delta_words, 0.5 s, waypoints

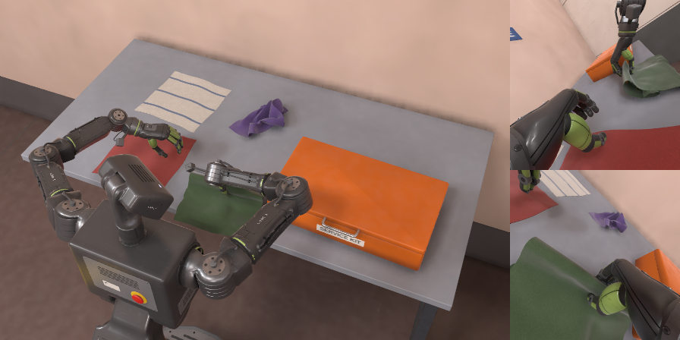R -126 1530 1294, -1 100 -2, 37 2 93, 10, tips 16 37 122, 19 60 126, 4 65 124, -12 66 121, -28 70 109. L -330 1493 1448, 42 90 -9, -91 42 -1, 41, tips 15 -19 124, 21 -75 125, 4 -74 125, -12 -75 122, -28 -77 109. Base. Camera 1562, -2 74 67, 100 2 0

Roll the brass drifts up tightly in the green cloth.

R right 2 down 2 away 8 tipnear 1 cw 2 close 10t503524489i501479492m500498499r500498499l500497500 L right 0 open 1t500500500i500500500m500499500r500500500l500500500
